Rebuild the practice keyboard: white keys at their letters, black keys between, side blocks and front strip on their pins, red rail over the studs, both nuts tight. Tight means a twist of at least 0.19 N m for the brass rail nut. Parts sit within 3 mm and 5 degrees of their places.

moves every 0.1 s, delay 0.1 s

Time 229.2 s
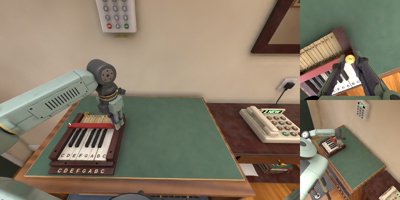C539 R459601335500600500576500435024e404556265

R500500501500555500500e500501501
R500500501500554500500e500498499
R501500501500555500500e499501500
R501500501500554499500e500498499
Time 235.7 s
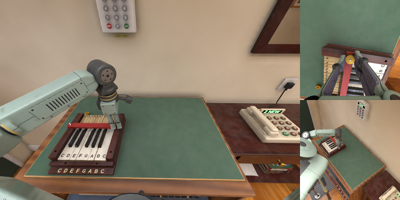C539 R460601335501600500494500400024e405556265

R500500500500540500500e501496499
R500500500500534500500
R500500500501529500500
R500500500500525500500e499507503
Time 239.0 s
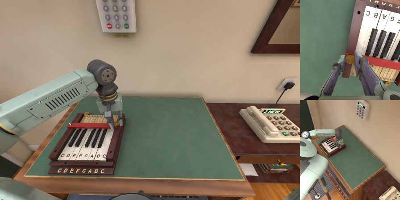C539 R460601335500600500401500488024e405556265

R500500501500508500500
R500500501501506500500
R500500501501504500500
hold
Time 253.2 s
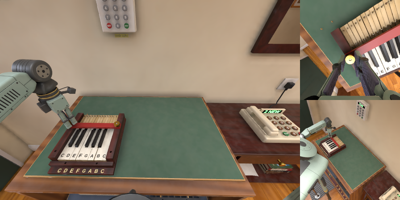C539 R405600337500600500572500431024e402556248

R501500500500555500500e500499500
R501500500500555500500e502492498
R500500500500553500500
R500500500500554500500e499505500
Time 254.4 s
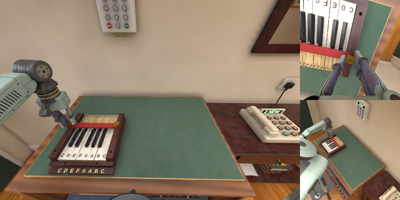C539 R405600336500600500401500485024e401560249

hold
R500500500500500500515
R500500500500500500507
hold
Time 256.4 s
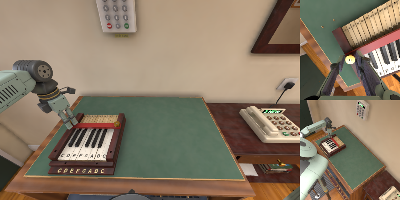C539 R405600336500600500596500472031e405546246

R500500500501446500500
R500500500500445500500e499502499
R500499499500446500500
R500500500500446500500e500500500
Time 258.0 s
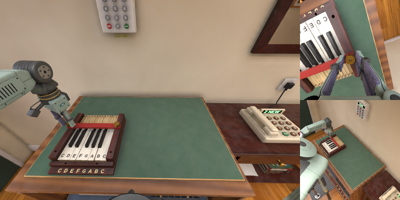C539 R405600336500600500407500536031e408540246

hold
R500499500501501500469
hold
hold
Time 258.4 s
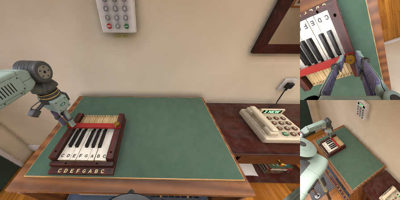C539 R405600336500600501407499537025e408540245

hold
hold
hold
R500501500499504500500e498505501
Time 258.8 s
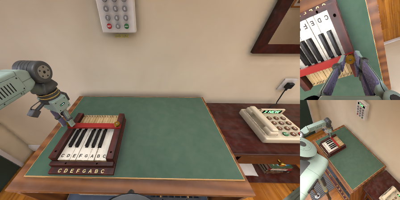C539 R405600336500600501407499537024e408540245

R500501500499523500500
R500501500500544500500
R500501500500554500500
R500501500500555500500
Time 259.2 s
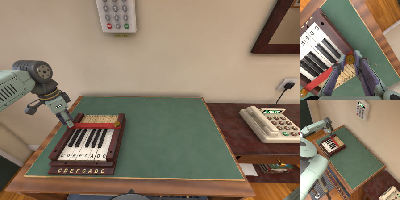C539 R405600336499600500439499579024e406545246

R500501500500556500500
R500501500500557500500
R500501500500555500500e495516503
R500501500500554500500
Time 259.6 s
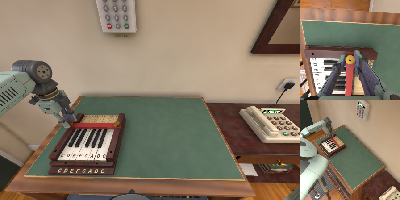C539 R405600336500600501518499598024e403552246

R500501500500555500500
R500501500499555500500
R500501500499555500500e499504502
R500501500500555500500e500499501
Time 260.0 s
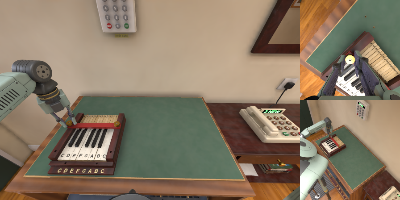C539 R405600336500600500585500553024e402556247

R500501500500555500500
R500501500500556500500e499504502
R500501500500556500500e501496500
R500501500500556500500
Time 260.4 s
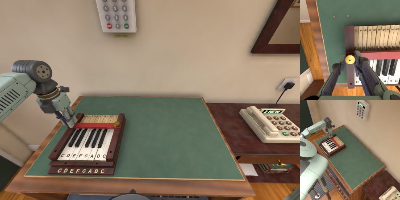C539 R405600337500600500596500472024e402556248

R500501500500554500500
R501501500500555500500e501497500
R501501500500555501500
R500501500500555500500
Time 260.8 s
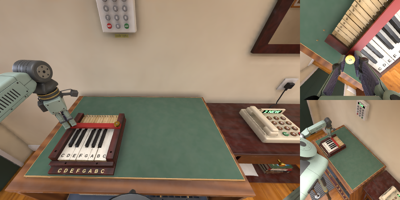C539 R405600337500600500544500410024e402556248

R500501500500555500500e500500499
R500501500500555500500e501495498
R500501500500556500500
R500501500500556500500e499504500
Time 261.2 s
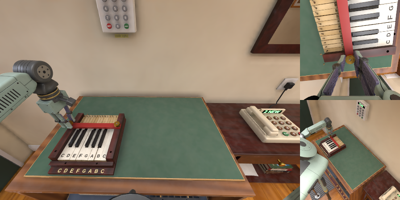C539 R405600336500600500465500406024e402557248

R500501500500556500500e501496498
R500501500500556500500
R500501500500556500500
R500501500500553500500
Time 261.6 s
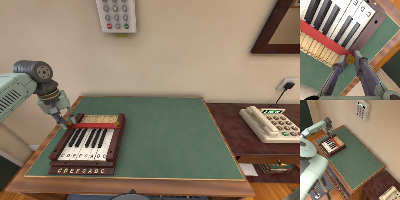C539 R405600336500600500407500464024e402558248

R500501500500532500500
R500501500500511500500
hold
hold
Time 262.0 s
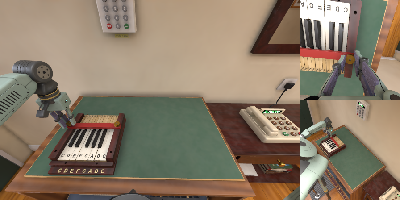C539 R405600336500600500400500493024e401560248

R500501500500499500514
R500501500500499500507
R500500500
hold
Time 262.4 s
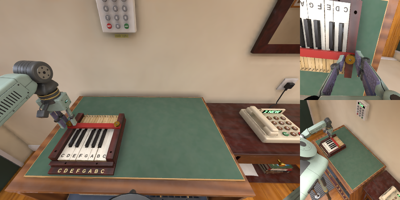C539 R405601336500600500400500492031e401560248

R500499500500496500500
R500500500500477500500
R500500500500456500500e503488497
R501500500500446500500
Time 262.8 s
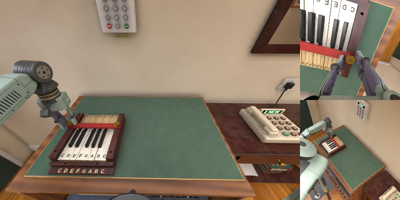C539 R405601336500600500409500459031e402557248

R500499501500445500500
R500500501500445500500
R500500500500445500500
R500500500500446500500
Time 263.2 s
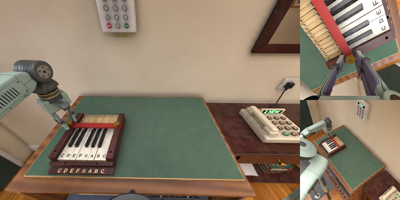C539 R406600336500600500469500405031e403551247

R499500501501445500500
R499500500501444500500
R500500500500445500500e503492499
R500500500500446500500e501497501
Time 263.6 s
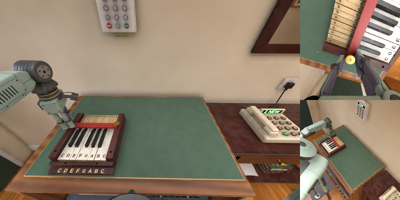C539 R405600336500600500540500408031e405547246

R500500500500445500500e500499500
R499499500500444500500e499503500
R499500500500444500500
R500501500500445500500e500500499
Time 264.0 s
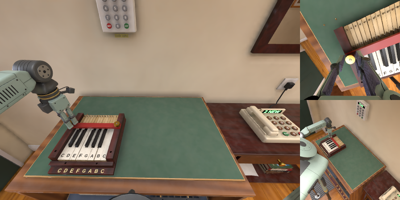C539 R405600337500600500597500478031e405546246

R500500499500445500500e499502499
R500500500500445500500
R500500500500445500500e500500499
R500499500500444500500e499502499
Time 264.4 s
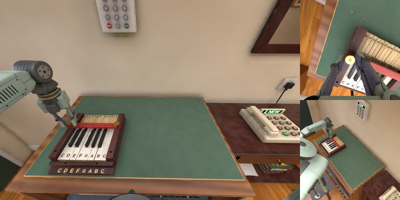C539 R405600336500600500582500557031e405546246

R499500499500444500500e498505499
R500500499500444500500e499502499
R501500500500444500500
R500500500500444500500e500500500
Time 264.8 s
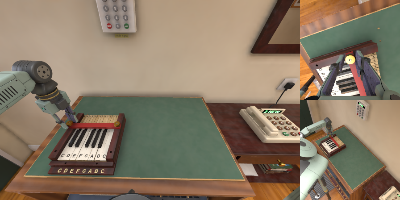C539 R405601336500600500513500599031e405546246

R500500500500445500500
R500501500500446500500e499503499
R501500500500444500500e499503500
R501500500500444500500
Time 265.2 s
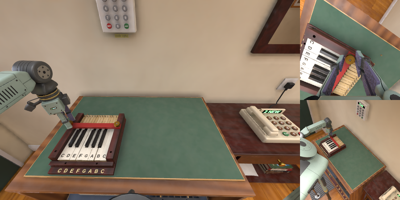C539 R405601336500600500444500583031e405546246

R500500500500448500500
R500499500500467500500
hold
R500500500
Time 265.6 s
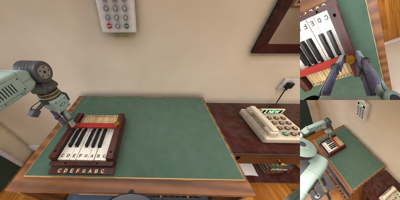C539 R405600336500600500407500536031e407543246

R500500500500500500500
R500500500500500500469
hold
hold
hold
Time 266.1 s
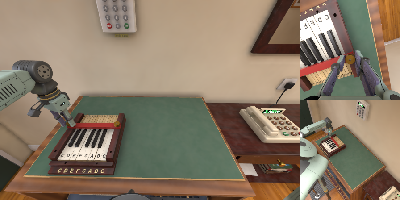C539 R405600336500600500407500536025e407543246

hold
hold
R500500500500512500500e497507500
R500500500500535500500
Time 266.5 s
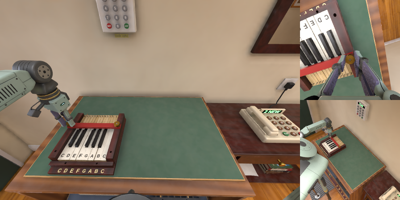C539 R405600336500600500407500538024e406544246

R500500500500550500500
R500500500500555500500
R500500500500556500500
R500500500500556500500
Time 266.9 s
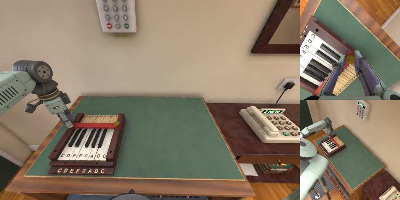C539 R405600336500600500456500590024e404550246

R500500500500556500500
R500500500500555500500
R500500500500554500500e496515503
R500500500500556500500
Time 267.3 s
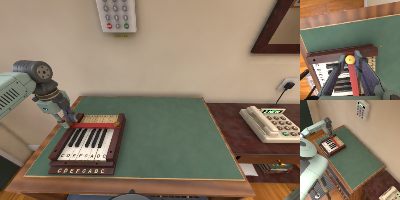C539 R405600336500600500537500593024e402556247

R500500500500556500500e500500500
R500500500500556500500
R500500500500555500500
R500500501500555500500e501497500
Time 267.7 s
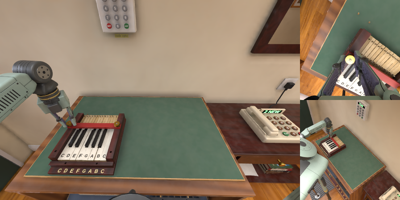C539 R405601336500600500594500535024e402558248

R500500501500556500500e502492500
R500500500500555500500
R500500500500555500500e499503501
R500500500500555500500e501496500
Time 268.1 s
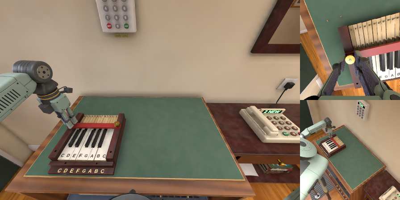C539 R405601336500600500589500454024e402557248

R500500500500555500500
R500500500500555500500
R501500500500556500500e501496499
R501500500500556500500
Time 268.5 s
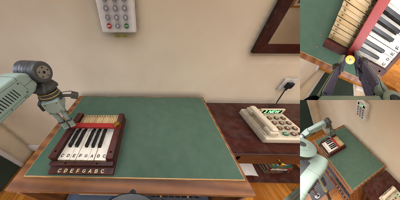C539 R405601336500600500526500403024e402556248

R500500500500555500500
R500500500500557500500e500499499
R500500500500556500500e501495498
R500500500500555500500
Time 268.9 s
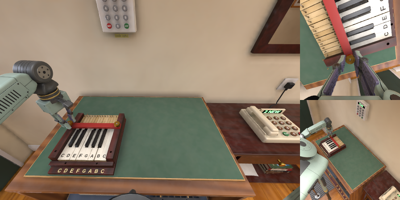C539 R406601336500600500455500411024e402557248

R500500500500556500500
R500500500500556500500
R500500500500543500500
R500500500500520500500
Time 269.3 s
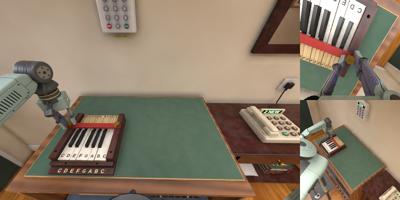C539 R405601336500600500402500481024e401561248

R500500500500506500500
hold
hold
R500500500501500500514
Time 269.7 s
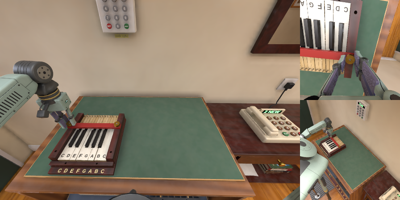C539 R405601336500600500400500492024e401561249

R500500500501500500507
hold
hold
R501500500499487500500
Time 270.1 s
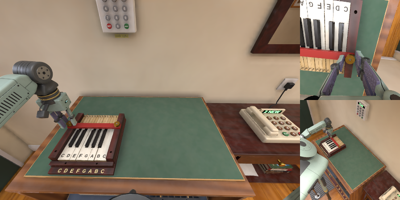C539 R405601336500600501400500492031e401561248

R501500500499465500500
R500500500500450500500
R499500500501445500500e503487496
R500500501500445500500
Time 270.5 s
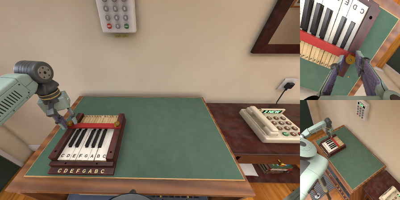C539 R405601336500600500419500441031e402557247

R500500501500445500500
R500500501500444500500
R500500500501445500500
R500499500501445500500
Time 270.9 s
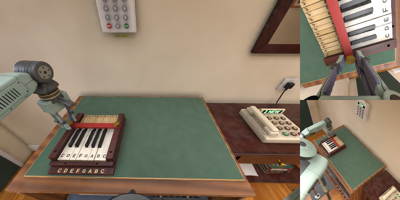C539 R405601337500600500489500401031e403551247

R500500500500445500500
R499500500500445499500
R499500500500445500500e502495499
R499500499500444500500
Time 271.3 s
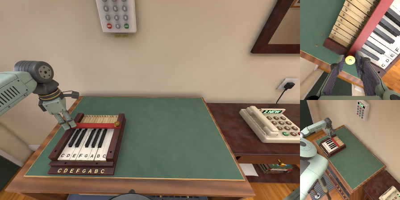C539 R405601337500600500566500425031e405547246

R500500500500444500500e500500499
R500499500500444500500e498505500
R500500500500445500500
R499500500500444500500e500500499
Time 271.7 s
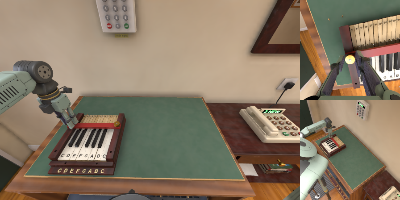C539 R405601337500600500600500498031e405546246

R499500500500445500500e500500499
R500500500500446500500e500500499
R500500499500444500500e499502499
R500500499500444500500
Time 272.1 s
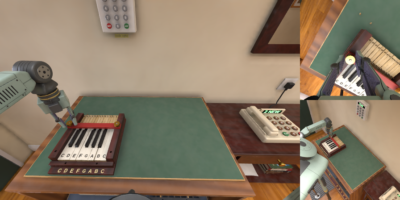C539 R405601336500600500569500572031e405547246

R500500500500444500500e500500499
R501500500500445500500e500501500
R501500500500445500500e500501500
R500500499500444500500e499503500
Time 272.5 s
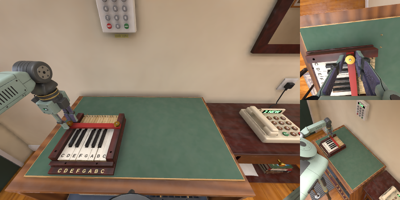C539 R405601336500600500503500600031e405546246

R500500500500445500500
R500500500500444500500
R501499500500444500500
R501500500500457500500e504490500
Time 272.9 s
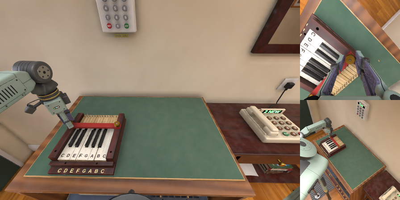C539 R405601336500600500421500561031e407542246

R500500500500480500500
hold
hold
R500500500500501500469
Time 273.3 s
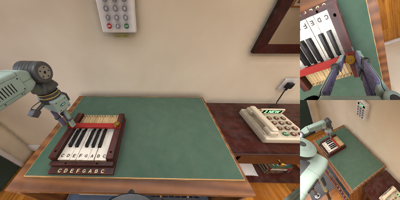C539 R405601336500600500407500536031e407541246

hold
R500500500500500500500
hold
hold
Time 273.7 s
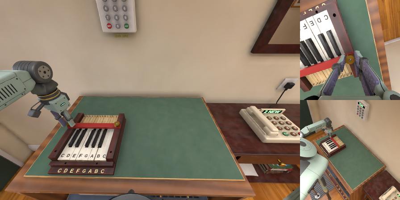C539 R405601336500600500407500536025e407541246

hold
R500500500500504500500
R500500500500523500500
R500500500500544500500
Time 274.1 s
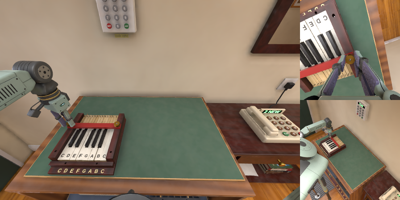C539 R405601336500600500413500550024e407542246

R500500500500553500500
R500500500500556500500
R500500500500556500500
R500500500500555500500
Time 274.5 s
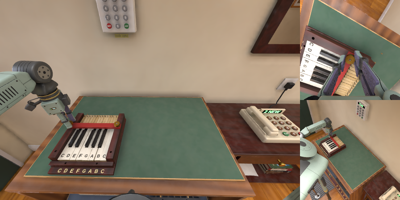C539 R405601336500600500476500597024e404549246

R500500500500556500500
R500500500500555500500e495517503
R500500500500555500500
R500500500500556500500
